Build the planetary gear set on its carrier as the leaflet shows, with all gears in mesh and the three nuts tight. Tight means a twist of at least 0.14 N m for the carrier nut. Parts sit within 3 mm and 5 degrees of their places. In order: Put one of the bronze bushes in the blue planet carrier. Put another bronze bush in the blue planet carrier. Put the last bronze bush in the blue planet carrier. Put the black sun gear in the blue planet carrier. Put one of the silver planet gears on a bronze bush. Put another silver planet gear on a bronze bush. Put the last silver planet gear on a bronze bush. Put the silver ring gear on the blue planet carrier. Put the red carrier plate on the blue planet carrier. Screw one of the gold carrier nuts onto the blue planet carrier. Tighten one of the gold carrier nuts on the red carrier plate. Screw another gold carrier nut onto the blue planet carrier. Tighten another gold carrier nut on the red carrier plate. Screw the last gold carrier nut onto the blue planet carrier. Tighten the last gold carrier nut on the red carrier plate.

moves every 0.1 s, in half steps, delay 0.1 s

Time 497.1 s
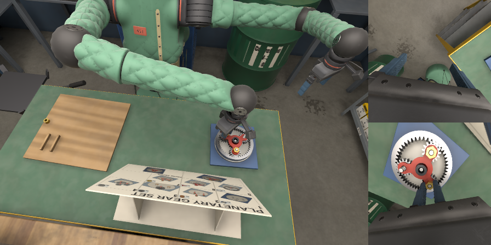C560 R543672339500600500419500442018e422596372 L630656384500600500412500452110e653651497

R497498504500612500500
R497498504500612500500e534470521
R497498504500612500500
R497498504500612500500
R497498504502612500500
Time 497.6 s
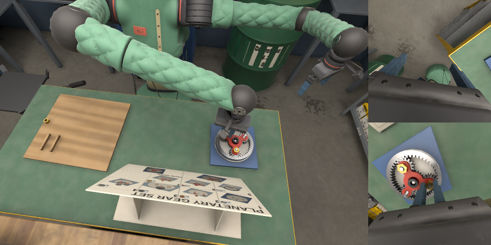C560 R543672339500600500407500538018e425586378 L630656384500600500412500452110e653651497

R497498504502610500500
R497498504500608500500
R498498502500604500500
R498498502500568500500
hold
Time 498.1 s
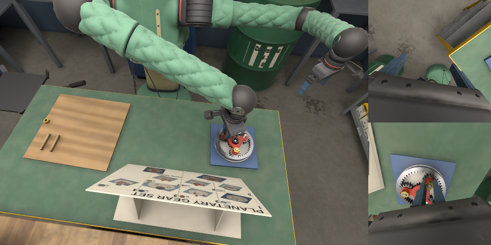C560 R543672339500600500481500598018e431576384 L630656384500600500412500452110e653651497

R498498502500504500500
hold
hold
R498498502500498500510
hold
hold
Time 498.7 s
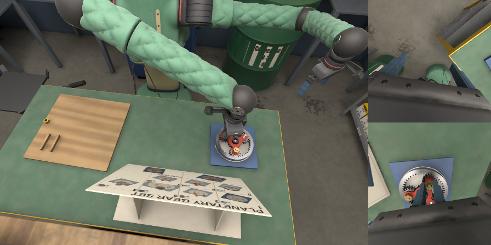C560 R543672339500600500493500600018e431574385 L630656384500600500412500452110e653651497

hold
R500494502500492500500
R499494504500456500500
R497496504500416500500
R496498501500394500500
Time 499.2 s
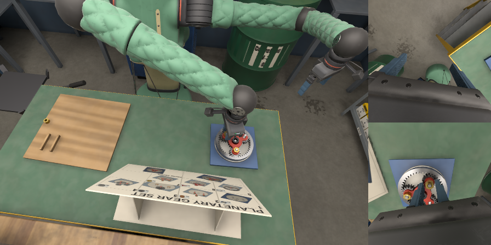C560 R543672339500600500479500598028e431576384 L630656384500600500412500452110e653651497

R496498499500390500500
R498498502500388500500e497552473
R499498504500388500500
R499496504500388500500
R498496502500390500500
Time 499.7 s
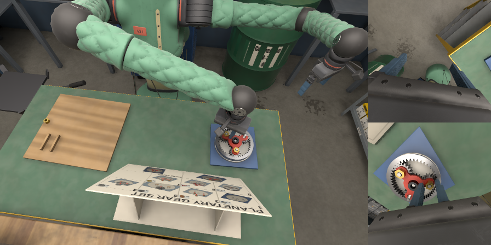C560 R543672339499600500407499537028e425586377 L630656384500600500412500452110e653651497

R496496501500390498500
R498498502500390498500
R498498502500390500500
R500498502498388500500e510542487
R498498502498390500500
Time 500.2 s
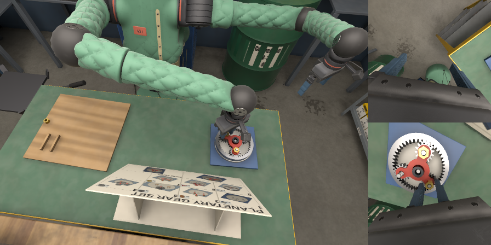C560 R543672339500600500419500441028e422597372 L630656384500600500412500452110e653651497

R497496504500392500500
R497496504500390500500
R498496502500388500500
R498498502500388500500
R500498502500388500500e513536492
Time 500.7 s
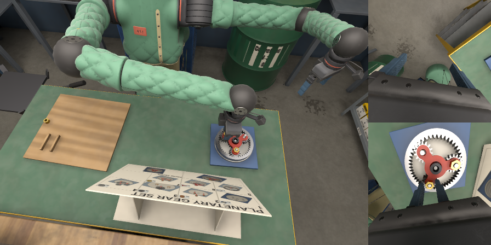C560 R543672339500600499506499400028e420605369 L630656384500600500412500452110e653651497

R497498504500390500500
R497496504500388500500
R498498502500390500500
R500498502500388500500
R498496502500392500500
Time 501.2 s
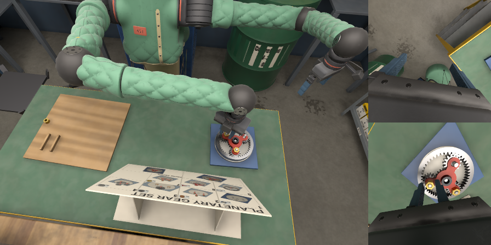C560 R543672339500600500588500453028e419612367 L630656384500600500412500452110e653651497

R498496502500390500500e514522498
R498496502500388500500
R498496502500398500500
R498498502500434500500
hold
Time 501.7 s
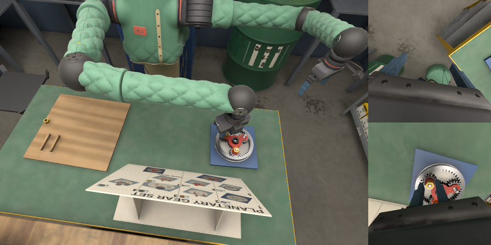C560 R543672339500600500588500547028e418617366 L630656384500600500412500452110e653651497

hold
R497496504500500500472
hold
hold
hold
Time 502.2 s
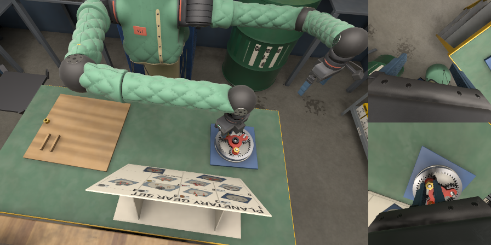C560 R543672339500600500582499557018e418617366 L630656384500600500412500452110e653651497

R498496502500508500500
R498496502500546500500
R498498502498586500500
R498498502500606500500
R498498502500610500500
